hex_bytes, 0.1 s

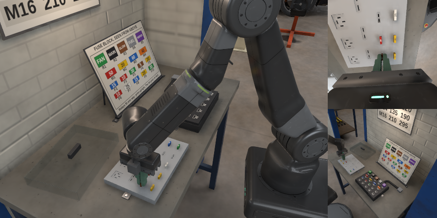R -72 636 518, 0 100 0, 90 0 -44, 4. Base. Camera 653, 0 58 82, 100 1 0

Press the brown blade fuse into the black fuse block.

814804790800800800FFF800800800
